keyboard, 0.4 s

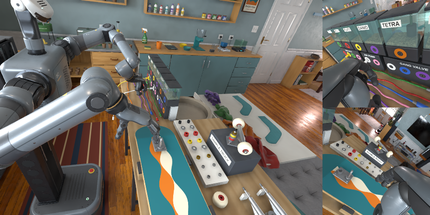R -35 395 406, 0 100 -1, 98 0 21, 96, tips 17 -13 122, 29 106 123, 6 107 125, -18 107 121. L -56 532 912, 26 96 -10, -34 -1 -94, 8, tips 17 -29 108, 25 -63 109, 6 -44 75, -13 -40 67. Base. Camera 1570, 7 56 82, 99 -12 0

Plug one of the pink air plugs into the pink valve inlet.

L> d32 f21 s59 i5 e21 j6 x1
